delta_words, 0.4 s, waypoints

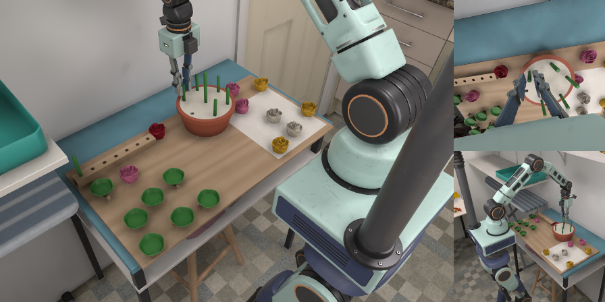R -105 663 902, 1 100 0, 66 -1 75, 20. Base. Camera 1586, 2 72 70, 100 -3 0

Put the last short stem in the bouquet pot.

R left 6 up 39 near 6 ccw 3 B500500500
